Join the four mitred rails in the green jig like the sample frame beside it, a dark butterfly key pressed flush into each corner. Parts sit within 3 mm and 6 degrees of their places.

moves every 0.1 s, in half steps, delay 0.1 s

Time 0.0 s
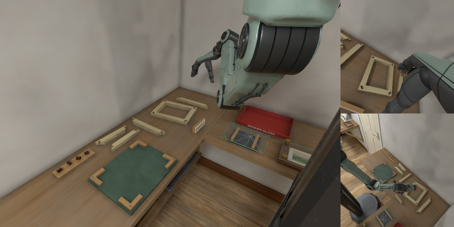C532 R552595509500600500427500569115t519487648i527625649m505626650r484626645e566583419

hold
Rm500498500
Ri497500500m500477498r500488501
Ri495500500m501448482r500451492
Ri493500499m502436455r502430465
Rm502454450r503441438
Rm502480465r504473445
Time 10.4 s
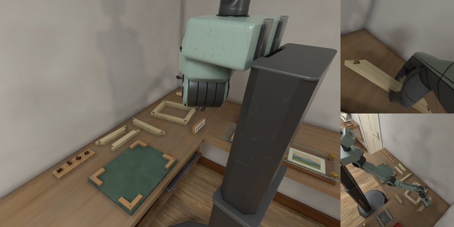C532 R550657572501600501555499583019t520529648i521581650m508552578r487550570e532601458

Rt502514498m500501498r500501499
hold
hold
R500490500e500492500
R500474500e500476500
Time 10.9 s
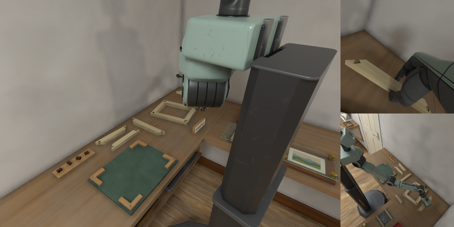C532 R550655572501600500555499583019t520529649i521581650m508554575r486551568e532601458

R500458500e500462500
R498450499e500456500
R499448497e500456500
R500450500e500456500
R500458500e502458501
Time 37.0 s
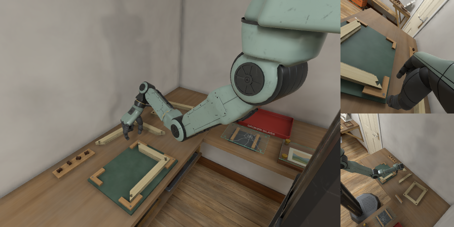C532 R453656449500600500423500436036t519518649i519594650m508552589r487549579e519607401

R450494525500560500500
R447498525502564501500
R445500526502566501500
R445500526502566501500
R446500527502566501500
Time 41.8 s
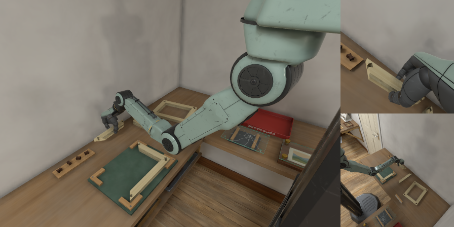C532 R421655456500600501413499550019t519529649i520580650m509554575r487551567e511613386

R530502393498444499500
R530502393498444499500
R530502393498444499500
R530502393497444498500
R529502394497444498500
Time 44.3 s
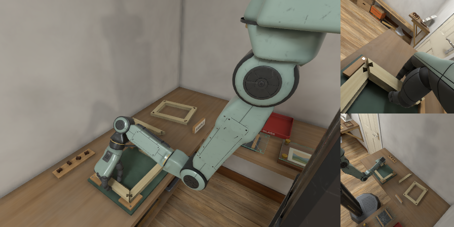C532 R443665376501600501442501419020t520528649i520580650m509554575r487551567e528627361

R503504502
R502508501
R500512500
R500514500
R500514500
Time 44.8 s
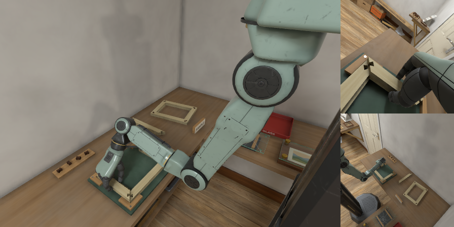C532 R444666377501600501442501419020t520528649i520580650m509554575r487551567e528627360

R500510500
hold
hold
R500502500
R500496500500498500500
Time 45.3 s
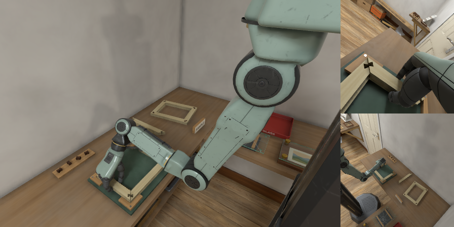C532 R444667377501600501442501419020t520528649i520580650m509554575r487551567e529627360

R500494500502498501500
R500498500503500502500
R501502498504500505500
R501504498506500506500
R501506498
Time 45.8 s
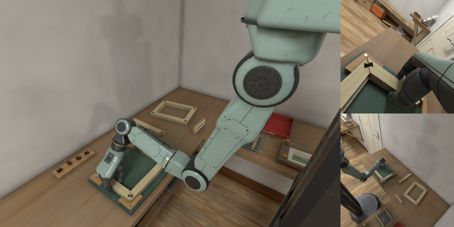C532 R444667377499600503442502418020t520528649i520580650m509554575r487551567e529628360

R499506497503500499500
hold
R500506500
Ri501491498
hold
Rt500509498i501493499
R498506499t500503500i500498500
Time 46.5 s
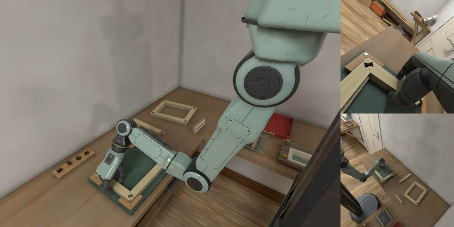C532 R444668377498600505442503418020t520528649i520580650m509554575r487551567e530628359

Rt500499500i500501500
R499506497
R499504497i500502500
Rt500500499
R499502497t500498499i499505500
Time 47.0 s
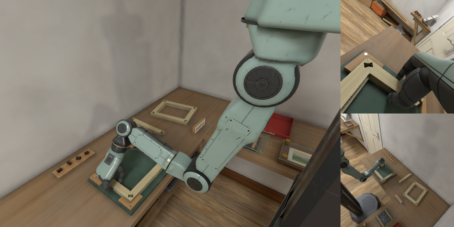C532 R444668376498600505442503418023t520525649i520579649m509554575r487551567e530628359

R499500497t500495500i499511501m500499504r500499504
R500496500t500492500i499517501m500499507r500498506
R501474503t500495500i499517500m499501508r500499506
R502452508500506500500t500498500i500508500m499500507r500499507
R508446539500530500500i500499500m500500506r500499506
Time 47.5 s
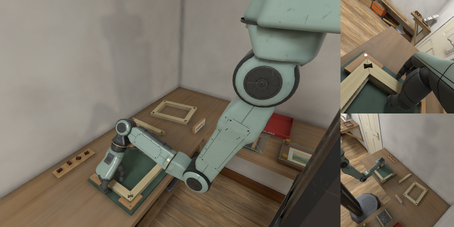C532 R444665376498600505442503418037t519518649i519596650m508553582r487550572e530628359

R514454569498556499500i500496500m500499505r500499505
R518472586498568499500i500496500
R517488590500572500500m500500502
R516498592500572500500m500500501r500500501
R517502590500572500500
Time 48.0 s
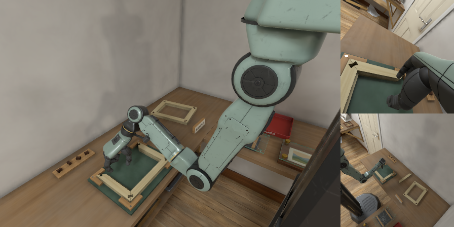C532 R447655394501600504410502456036t520518649i519594650m508553589r487549579e534629360

R517500590500572500500
R517500590502572501500
R517502590502572501500
R517502590502572501500
R517502590503574499500
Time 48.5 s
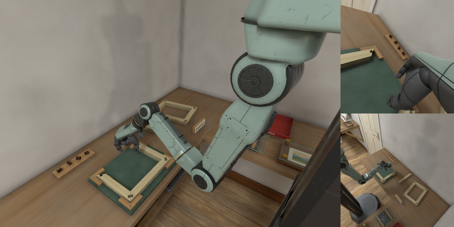C532 R452655419502600501403502523036t519518649i519594650m508553589r487549580e538629361

R517502590503574499500
R517500590502572501500
R517500590502572501500
R517500590503572499500
R517500590503572499500
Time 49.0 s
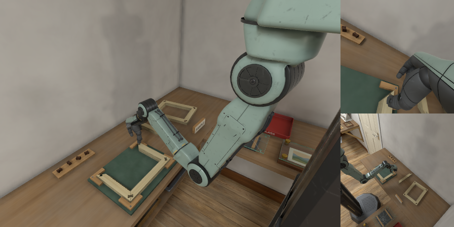C532 R457655444501600499441502581036t519518649i519594650m508553589r487549580e534628366

R517500590503572499500
R517500590503572499500
R517500590503572499500
R515502589504572498500
R514506581504566498500
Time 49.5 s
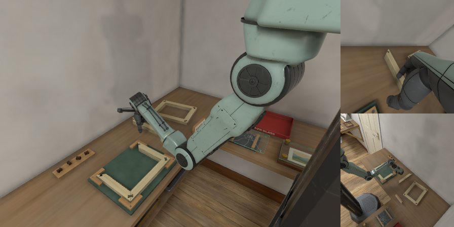C532 R462655469499600498506502600036t519518649i519594650m508553589r487549580e522620379

R513508571501558498500
R510514557501548498500
R508520546503536499500
R506518528503522499500
R502508511501510498500
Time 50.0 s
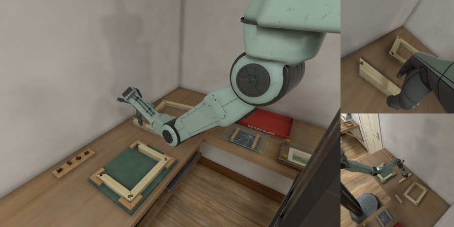C532 R465659488499600500554501584036t519518649i519594650m508553589r487549580e510607395

hold
hold
R499504497
R498528499t500504500i500496500
R497552501500498500500t500505500i500495500
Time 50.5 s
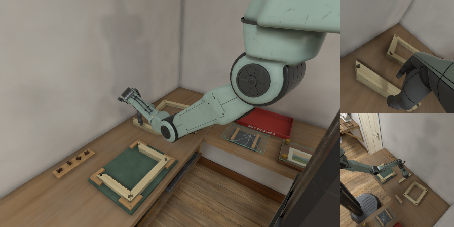C532 R466660489500600500558500582036t519518649i519594650m508553589r487549580e508605397

R498550499i500495500
R500534500t500504500i500495500
R500520500t500504500i500495500
R500510500t500504500i500495500
Rt500504500i501495500
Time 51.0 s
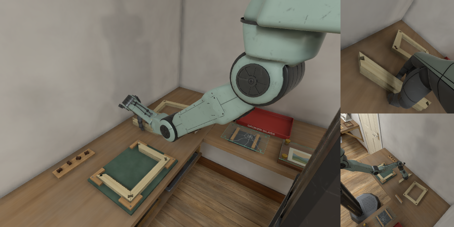C532 R465671489500600500557500582026t520524649i520587650m508553589r487549580e508604397

Rt500505500i501495500
Rt500505500i501494500
Rt500505500i500494500
Rt500503499i500496499
Rt500508498i501491498m500500498r500500498
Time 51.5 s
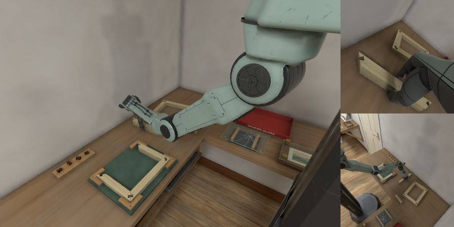C532 R465671489500600501557499582020t520529649i520583650m508553589r487549580e508604397

Rt501513497i502486496m500500496r500500496
R501502498t501514497i502486496
R501500498t501514497i502485496m500500496r500500496
R501498498m500500496r500500497
R500492500t501515497i502486497m500500496r500500497
R500480500m500500496r500501497
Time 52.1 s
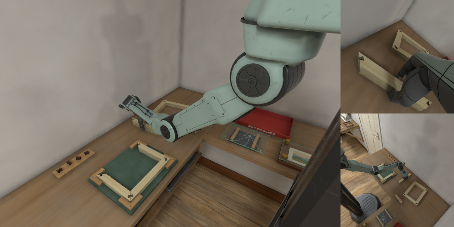C532 R466671489500600500557500582018t520529649i520581650m508553583r487549574e508604397

R500462500
R500448500m500500496r500501497
R500440500
R500444500m500501497r500501497
R500466500
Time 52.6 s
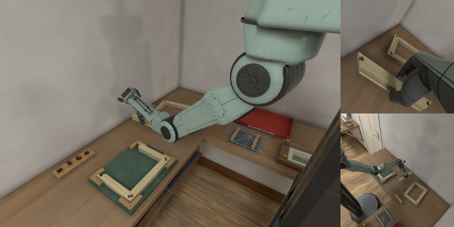C532 R466658489500600500557500582018t520530649i520581650m508553577r487550570e509605397

hold
Rr500501499
hold
R498498496500498500500
R491498477500486500500
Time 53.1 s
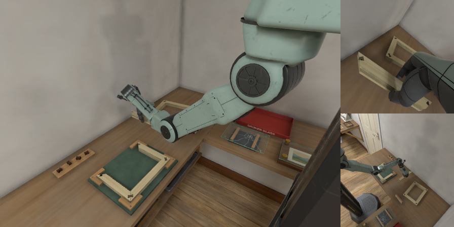C532 R466656489500600500557500582019t520530649i520581650m508554576r487551568e508605397

R485498454500472500500
R480498432500460500500
R476498420500452500500
R474500413500448500500
R471500406499444502500
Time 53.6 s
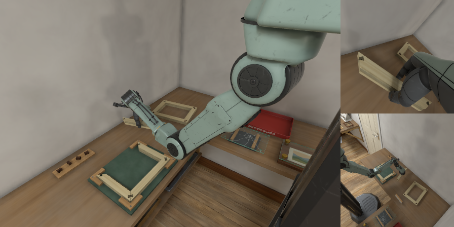C532 R460655473500600500526499597019t520530649i520581650m508554576r487552567e515615385

R469500405497442501500
R470500404498440499500
R469500403497440501500
R469502403497442501500
R467502404497440501500
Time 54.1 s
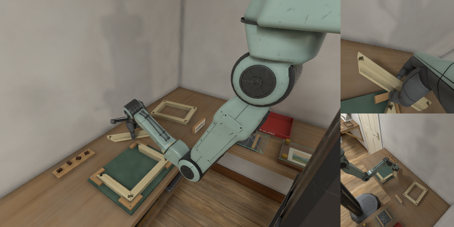C532 R452655446501600500470500595019t519530649i520581650m508554576r487552567e527625368

R469502405497440501500
R470506408497442501500
R472512412497446501500
R476518427497456501500
R483526450497470501500
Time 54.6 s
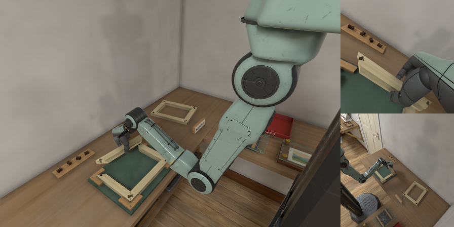C532 R444657421501600500425501567019t519530649i520581650m508554576r487552567e535629358

R490522472497482501500
hold
hold
hold
R499510502501502503500
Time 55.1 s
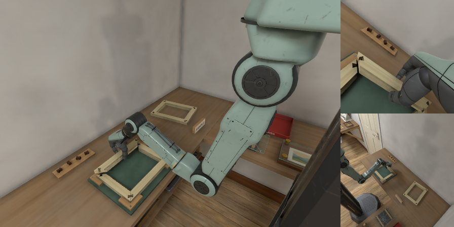C532 R442660415501600500418501558019t519530649i520581650m508554576r487552567e537630356

R499522502t502513497i502487497m500500499
R500520500
R502512501t501512497i501488497
R503508499
R505504496t501511498i502489498
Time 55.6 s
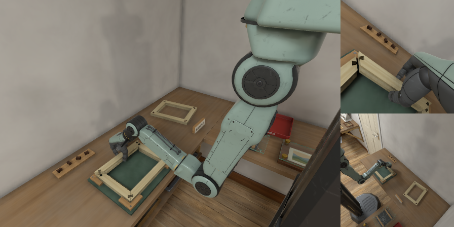C532 R442664416500600500419500558019t520530649i520581650m508554575r487552567e538630356

R505502496i502489498
R504502498
R501508498
R500514500
R500514500
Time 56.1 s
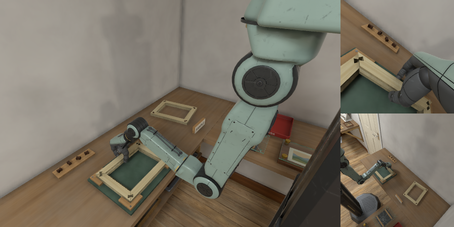C532 R443666415500600500419500558019t520529649i521581650m508554575r487552567e539630355

R499510502
R500506500
hold
hold
R499502502t501508498i501492498
Rt500503500i500497500
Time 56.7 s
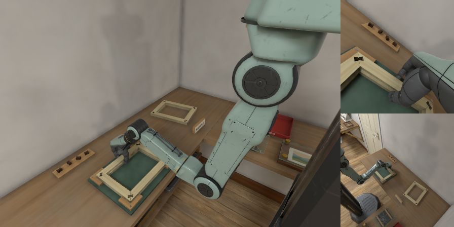C532 R443668415500600500419500558019t520529649i521581650m508554575r487552567e540630355

R497502501t500499500i500501500
hold
R499500502i500502500
Rt501500500i500502500
R500498500t500498500i499504500
R500494500t500494500i499509500m500499504r500499503
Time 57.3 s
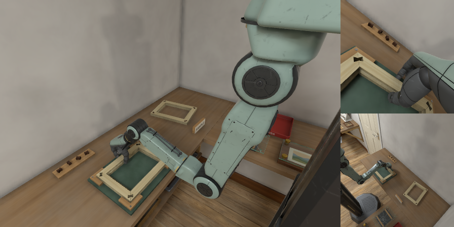C532 R442668415500600500419500558023t520526649i520583650m508554575r487552567e539630355

R501482498t500491500i499510500m500499507r500497507
R501468498m500501508r500497508
R501458498t500497500m500500507r500498507
R501456498m500500507r500500505
R500472500m500499505
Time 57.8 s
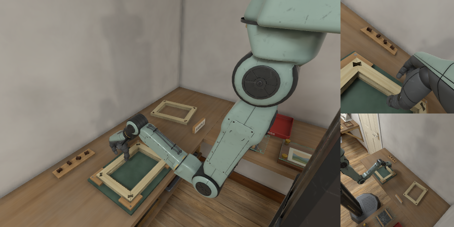C532 R443660415500600500419500558036t520518649i519593650m508553585r487548577e538630355

Rr500500502
Rm500500501
Rr500500501
R500498500
Rt500497500i500505500
Rt500487501i500515501
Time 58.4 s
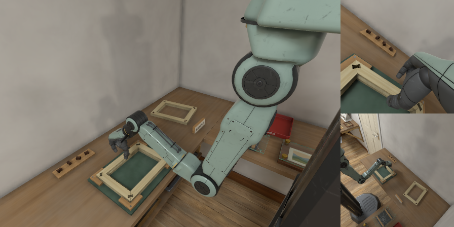C532 R443658415500600500419500558036t520518649i519594650m508553589r487548580e537630356

Rt500477500i500524500
Rt500475499i500524498
Rt500481497i501516497
Rt500490498
hold
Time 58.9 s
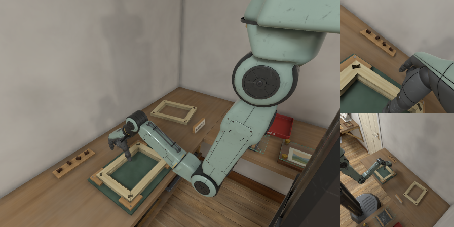C532 R443657415500600500419500558078t520491648i519623649m508553589r487548580e537630356

hold
R476504496499498502500t500506501i500498500
R446506491498496503500t500510501i500495501
R418508486498494503500t500512501i500493501
R400508484497492505500t500511500i500494500
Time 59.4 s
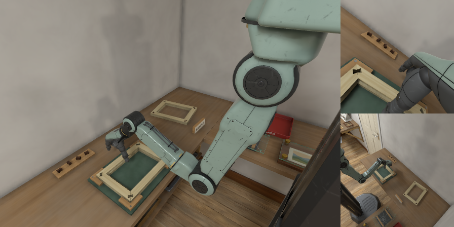C532 R437658414499600499418499557074t520493649i520619650m508553589r487548580e534629358

R392502482496492507500t499511500i499494499
R392498482496490509500t499511500
R392498482496490509500t500509497
R393500480494492508500t501510490i500498498
R391500480494492508500t502510484i500494500
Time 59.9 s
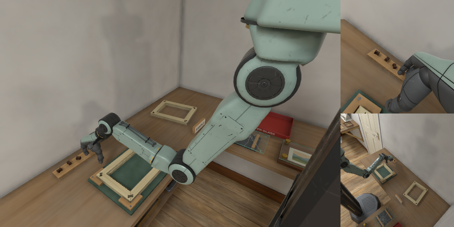C532 R408659409494600495413497550051t519510648i519609651m508553589r487548580e515622364

R392502482494490508500t501507486i500491496
R403510484496492509500t501506489i500490490
R415520484497494508500t501507495i501490485
R436528489497494505500t501509498i502491485
R460532495t501510499i503491490
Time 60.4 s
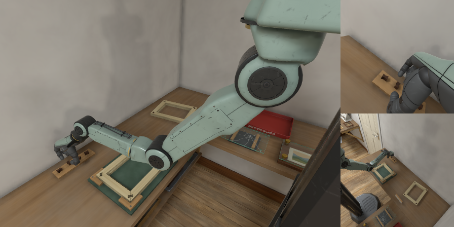C532 R380662404489599490410495543031t521524629i520594640m508553589r487548580e495609369

R482526498499500504500t501506500i502491496
Ri501490499
Rt500501500i501490500
Rt500503500i501495500
Rt500502500i500499500
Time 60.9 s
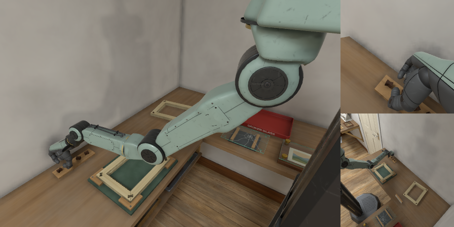C532 R374666403487599488410493542014t523533629i523579631m508553589r487548580e490606370

R495506497t500499499i500498499m500500499r500500499
R484512485i500499500m500500501r500500501
R480518480t499501500i500498500r500500501
R489522488t500504500r500500501
R498522496t500503500i500499500
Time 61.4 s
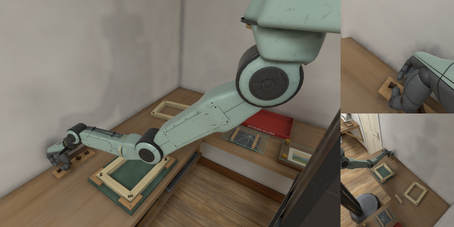C532 R371669401487599488410493542012t522533628i523576630m508553590r487548580e488604369

R500514500i500497499m500500499r500500499
R500508500t500499500i500499500m499500500
hold
R500500500t500502499i500498499m500500499r500500499
Rt500502500i500501500m501500500r500500501
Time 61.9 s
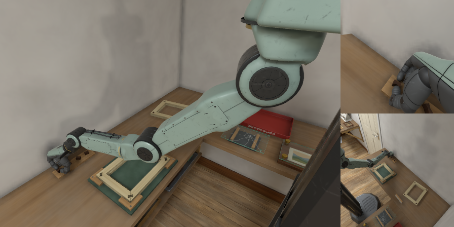C532 R371673400487598488410493542009t522536629i524574630m507552590r487548580e487603369

hold
Rt500501501i500498501m500500501r500500501
Rt500504500i500496500
Ri501495500
Rt500504500i501495500
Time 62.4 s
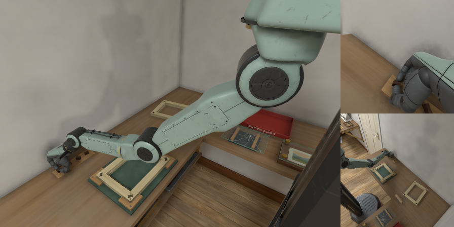C532 R371673400487598488410493542004t522540629i524572630m508552590r487548580e487603369

Rt500503500i501495500
Rt500503500i500495500
Rt500499500i500499500r500500499
Rt500501498i500498498m500500498r500500497
R501498498t500502498m500499496r500500496
